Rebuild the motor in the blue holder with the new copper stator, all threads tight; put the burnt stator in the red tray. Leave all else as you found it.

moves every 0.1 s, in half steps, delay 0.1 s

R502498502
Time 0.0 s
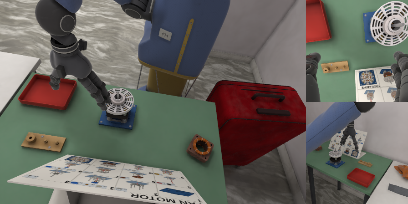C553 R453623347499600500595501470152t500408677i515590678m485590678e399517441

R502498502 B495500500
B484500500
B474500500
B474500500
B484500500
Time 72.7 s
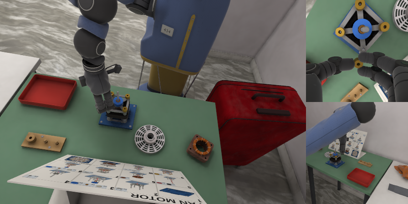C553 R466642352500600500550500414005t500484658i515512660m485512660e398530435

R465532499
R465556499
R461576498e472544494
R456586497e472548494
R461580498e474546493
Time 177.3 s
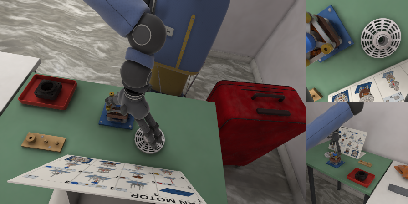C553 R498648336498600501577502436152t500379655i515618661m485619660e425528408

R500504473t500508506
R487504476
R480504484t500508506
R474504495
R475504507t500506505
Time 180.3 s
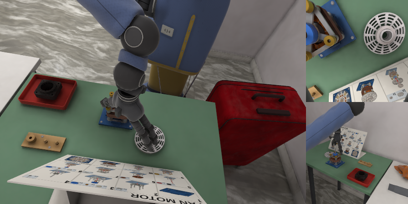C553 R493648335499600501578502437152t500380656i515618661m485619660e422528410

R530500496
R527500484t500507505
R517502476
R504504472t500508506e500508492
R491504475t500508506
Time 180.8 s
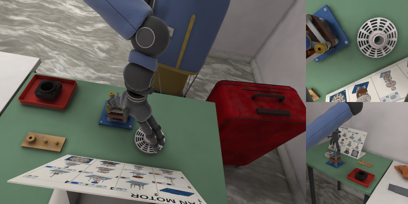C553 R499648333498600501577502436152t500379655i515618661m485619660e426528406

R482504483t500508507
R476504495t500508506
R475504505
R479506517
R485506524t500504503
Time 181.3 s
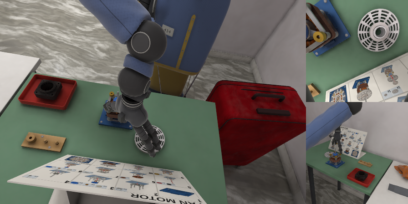C553 R495647330497600502577503436152t500384658i515618661m485619660e427528406

R492506520t500502502
R499506513
Rt500502502
hold
hold
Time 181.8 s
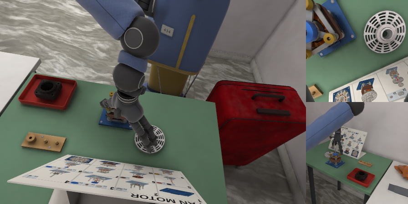C553 R492648333498600502578502437152t500382657i515618661m485619660e423528409

R508502509
R514502517t500503503
R522502518t500504503
R531500510e498504498
R530500496
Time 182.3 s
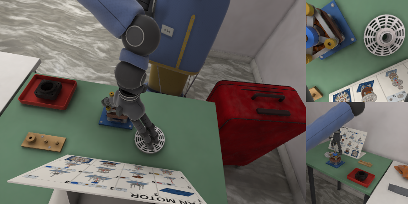C553 R494648336499600501578502437152t500379656i515618661m485619660e422529410

R527500484t500507505
R515502476t500508505
R505504474t500508506
R491504477t500508506
R482504483
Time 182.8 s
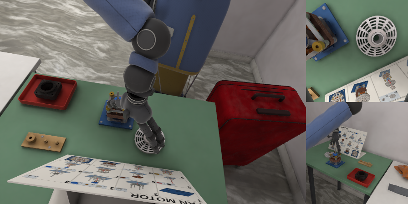C553 R499648332498600502576503435152t500380655i515618661m485619660e427528406

R476504493t500508506
R476504503
R481504516e460508523
R487506525e458508525
R492506522t500503503
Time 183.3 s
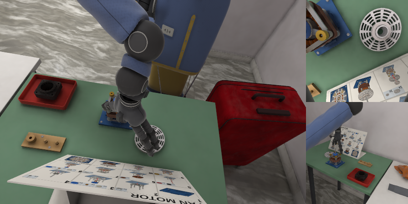C553 R494648331498600502577503436152t500384658i515618661m485619660e426528407

Rt500502502
Rt500502502
hold
R505502503
R505490503t500503502
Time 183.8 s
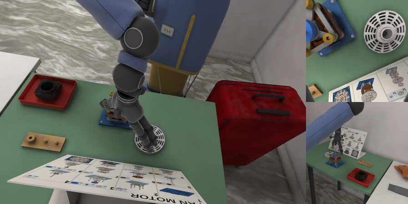C553 R492648333498600502578503437152t500382657i515618661m485619660e423528409

R507478505
R519476504t500502502
R535480501t500499500
R557488500t500497498e527496482
R574494501e539496473
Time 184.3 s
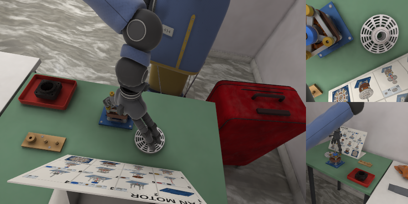C553 R496644333500600500577500436152t500384659i515618661m485619660e424527410

R574498511t500498498e535500474
R562498523e523502483
R534498544e498500500
R511496559e477498517
R496496560e466500524
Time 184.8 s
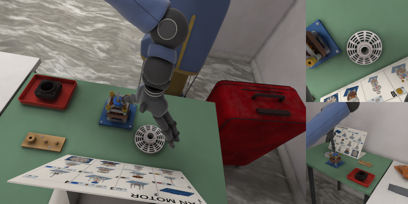C553 R512644338499600500577500436152t500381657i515618661m485619660e431525406

R493498553e470502523
R495498534
hold
hold
hold
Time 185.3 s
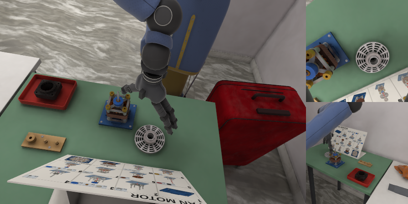C553 R510643348500600499577500436152t500381657i515618661m485619660e425524411

R521506510
R534514517
R530518514
R513516503
R511510494
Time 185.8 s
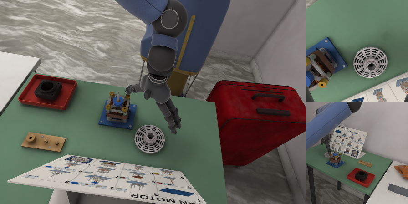C553 R515646350500600500577500436152t500380656i515618661m485619660e428525408

R515506485
R511504477t500504503
R502502473t500505504
R489502476t500506505e488508501
R480504484t500506505e479508509
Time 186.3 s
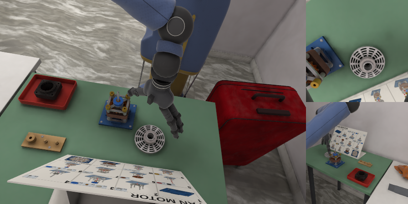C553 R517647346498600501576502435152t500378654i515618661m485619660e432526404

R476502495t500506505e468508515
R475504507t500506505
R481504516t500506505
R489504525
R502504528t500505504
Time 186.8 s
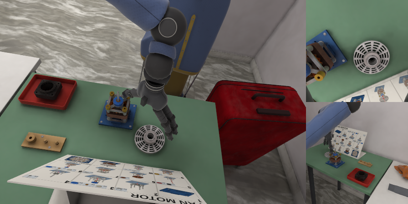C553 R511647346498600502577503436152t500381656i515618661m485619660e429526407

R514504528t500505504
R524502517
R530502506
R531502493
R525502482t500507505e510506488
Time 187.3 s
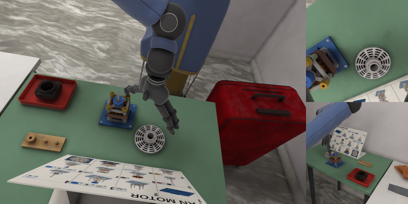C553 R514647351498600501577502436152t500380656i515618661m485619660e428526407

R513502473e504506491
R500502471
R489504476t500507505
R478504484t500507505
R474504495497496495500
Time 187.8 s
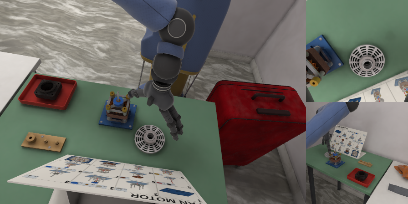C553 R516647345498600502576503435152t500381656i515618661m485619660e433525404

R475506505
R481506516
R489506525t500504504
R502504530t500504503
R514504528t500504503e478506513
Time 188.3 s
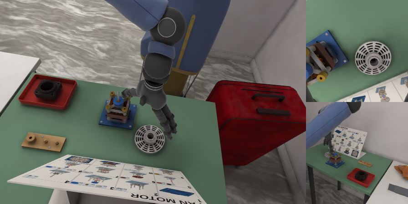C553 R510647347498600502577503437152t500383657i515618661m485619660e428526407

R526502517t500504503
R532500507
R529500494
R525502482
R513502473
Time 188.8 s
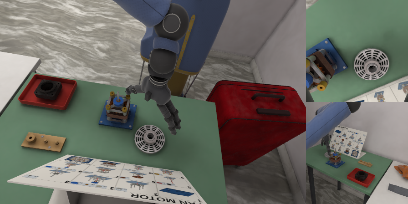C553 R515648350499600501577502436152t500380656i515618661m485619660e430525407

R500504471
R487504476t500507505
R478504484
R474504495e465510516
R477504507t500506505e459508521
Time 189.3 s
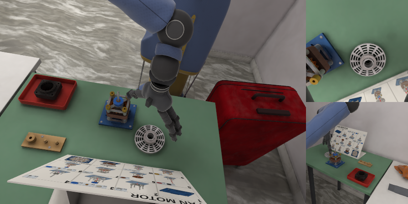C553 R514647345498600503576503435152t500381656i515618661m485619660e432526404

R483504518e458510521
R489506525t500504504e458512521
R500506529
R512506526t500504503
R524502517t500504503
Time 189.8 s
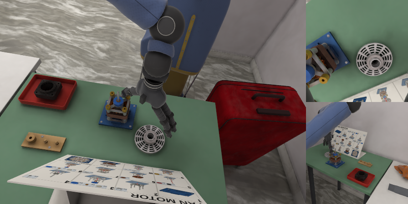C553 R510648349498600502577503437152t500382657i515618661m485619660e428525408

R532502507
R531502493
R525502482
R513502473
R500502471t500507505
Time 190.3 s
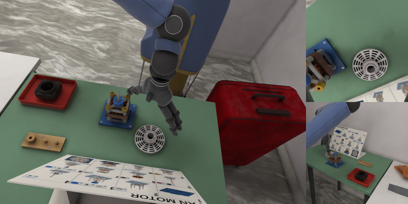C553 R516648349498600501576502436152t500380656i515618661m485619660e431526405

R486504474e484508503
R478504484
R474504495
R475506505
R481506516
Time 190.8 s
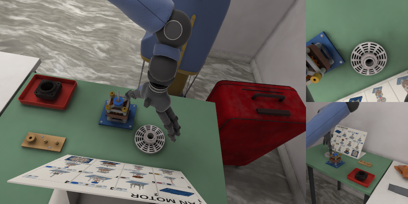C553 R513647344498600503576503435152t500382657i515618661m485619660e432526405

R489506525
R502504528
R514502528
R527502519t500504503
R530502508
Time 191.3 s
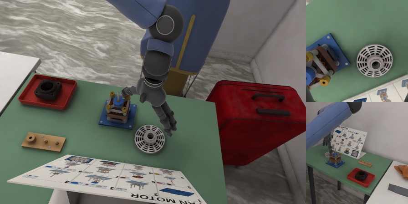C553 R511648350498600502577502437152t500381657i515618661m485619660e427526408

R529502492e506506491
R524502480e508504488
R515500474t500507505
R502502471t500508506
R489504476
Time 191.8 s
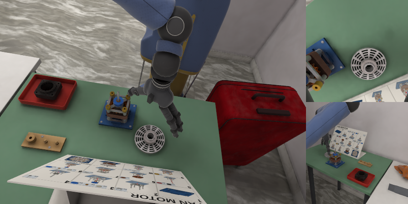C553 R517648348498600502576502435152t500380655i515618661m485619660e432525405

R478504484
R474504495
R475504505t500507505
R481506518
R489506523t500505504
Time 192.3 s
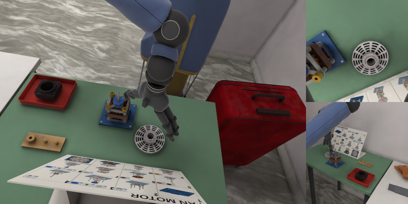C553 R512648345498600503576504436152t500382657i515618661m485619660e430526405

R496504519
hold
R505502503t500504503
Rt500503503
R505502503t500503503
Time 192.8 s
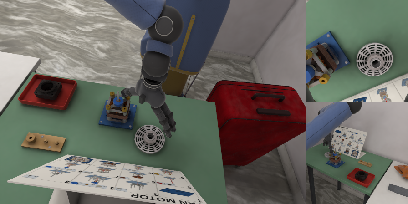C553 R510648348498600502578502437152t500383658i515618661m485619660e427526407

R508502510e485506507
R516502519t500504503e489504506
R524502517e494506499
R530502506t500504503e500508492
R531502491
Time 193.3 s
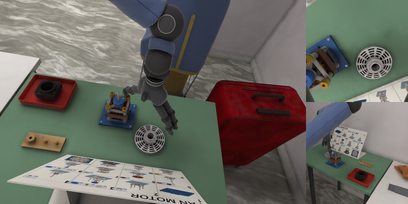C553 R512648351499600501578502437152t500381657i515618661m485619660e428526408

R527502482
R515502474t500507505
R500502471
R486502474t500507505
R478504484
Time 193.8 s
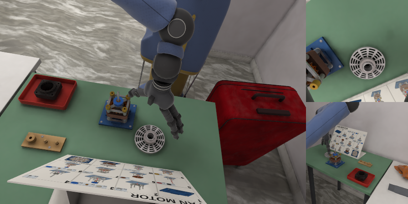C553 R517648346498600502576503435152t500380656i515618661m485619660e433526404

R475504497t500506504
R475504507e459510521
R481506518e458508523
R491506524t500503503
R504504528
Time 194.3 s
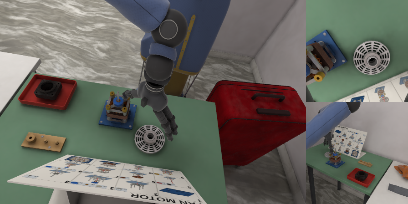C553 R511648346498600502577503436152t500383657i515618661m485619660e430526406

R514504526t500503503
R522502518t500504503
R528502506
R529502494
R525502482t500506505
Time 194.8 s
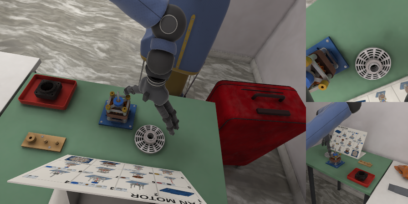C553 R514648351499600501577502437152t500380655i515618661m485619660e429526407

R513502475
R500502473t500508506e493508497
R489504478t500508506
R481504486t500508506
R476504495t500508506
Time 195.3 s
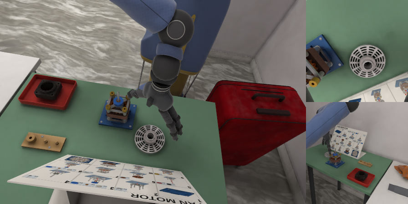C553 R516648345498600502576503435152t500380655i515618661m485619660e433526404

R477504505
R481504516
R489506523
R496506519
Rt500504504
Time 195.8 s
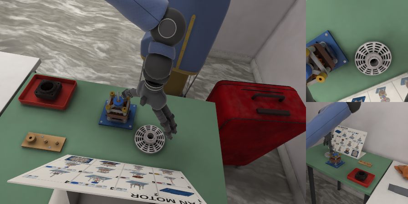C553 R510648347498600502577503437152t500383658i515618661m485619660e429526407

Rt500504503
hold
R505502503t500504503
R508502510
R516502519
R524502517e494504501
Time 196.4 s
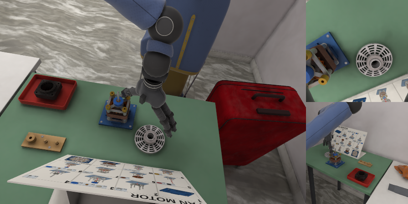C553 R511648348499600502578502437152t500381657i515618661m485619660e427526408

R530502506e503504495
R529500492e506506489
R525502482e505510487
R515502474t500507505
R502504473t500507505
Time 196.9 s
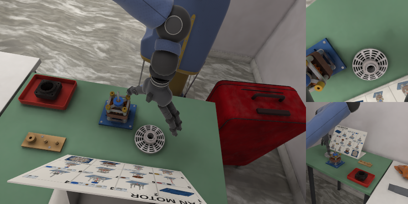C553 R516648349498600502577502436152t500379655i515618661m485619660e431525405

R489504476t500508506
R480504484
R474504495
R475504507
R481506518
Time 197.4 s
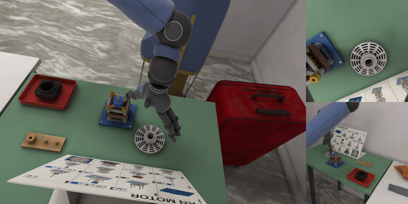C553 R514648344498600503576504436152t500383658i515618661m485619660e432526404

R489506525t500503502
R496506519
Rt500503502
hold
Rt500503503
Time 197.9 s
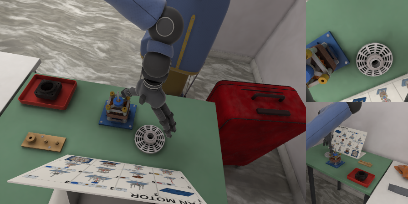C553 R510648348498600502578503437152t500382657i515618661m485619660e428526407

R502498502
R503478503e487492517
R503452503497498497500t500504503
R504428507497488497500t500502501
R504418511498478498500t500498498
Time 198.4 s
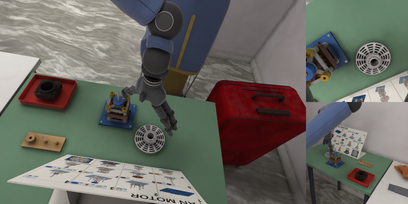C553 R511644348500600501578501438152t500384659i515618661m485619660e427524410

R505434515500470500500t500496497e505464534
R505458515500464500500e508470527
R505480515500462500500
R506490517500462500500
R506494517500462500500
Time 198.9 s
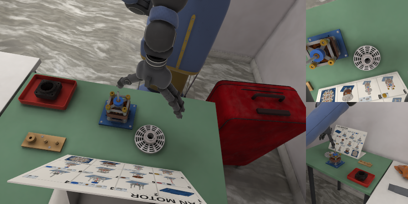C553 R511630351500600500592500461152t500381657i515618661m485619660e427515419

R506494519500462500500
R506498519500462500500e502490510
R506500517500462500500
R506504517500462500500
R506506517500462500500
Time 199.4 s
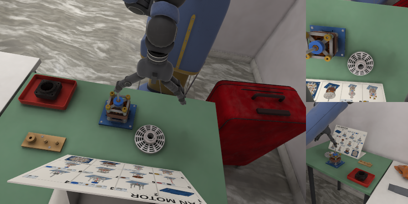C553 R512629356500600500600500496152t500381657i515618661m485619660e428513422

R506512517498462500500
R506520517498462500500
R506536519500462500500e498508492
R506546517500462500500
R505548515500466500500
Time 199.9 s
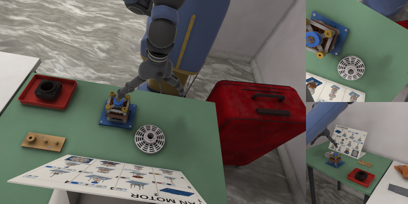C553 R513635360500600500595500531152t500381657i515618661m485619660e427513421

R505542513500474500500
R504524509500486500500
hold
R502498502
hold
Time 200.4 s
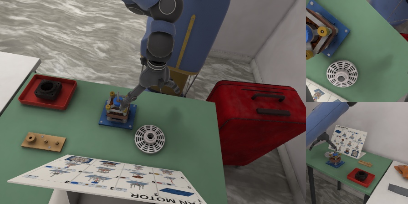C553 R514644363500600501587500549152t500381657i515618661m485619660e427516418

hold
hold
R500506518
R496514531
R497516525e487506505
R501516512500498500500
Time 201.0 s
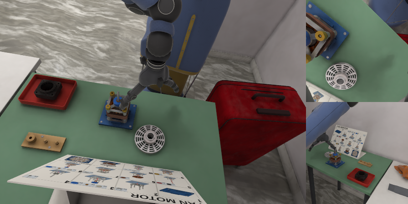C553 R513645365500600500587500549152t500381657i515618661m485619660e426517419

R513510505
R522506508
R529502502t500504503
R529502492t500506504
R522502481t500507505
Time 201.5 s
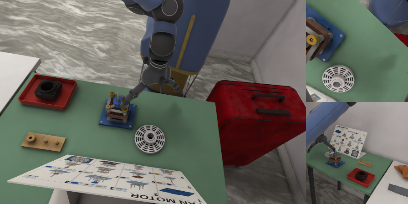C553 R516647367498600499587502548152t500377653i515618661m485619660e429516417

R511504475t500507505
R497504476t500507506
R486504481
R477504489t500506505e471514508
R473504500e464512514
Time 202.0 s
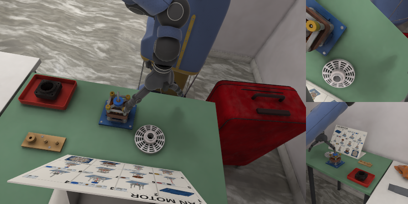C553 R517647362498600499587502549152t500382657i515618661m485619660e432517414

R476502513
R483502524t500503503
R494502530
R507502531
R520502524
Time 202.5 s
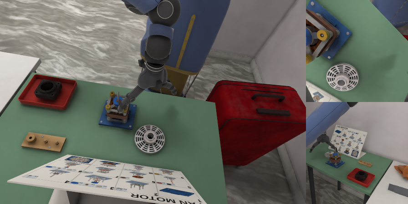C553 R512647364499600499586502551152t500380656i515618661m485619660e427517418

R528502515
R533504503t500507505
R531504491e511508483
R522504481t500507505
R511504475t500507505
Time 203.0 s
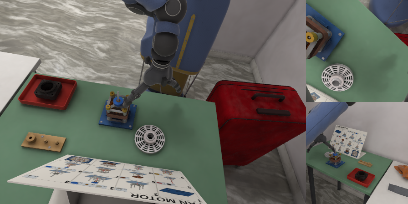C553 R517647367498600498588503548152t500380656i515618661m485619660e431516416

R497504474
R485506479
R477506489
R473506500
R474504514t500502502
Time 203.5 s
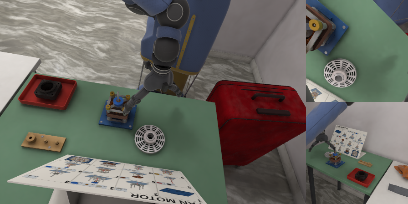C553 R516647361497600499587503550152t500384658i515618661m485619660e432516414

R483504524t500502502
R494504530t500503503e470510515
R507502531e481506508
R520502524e492506500
R528502515
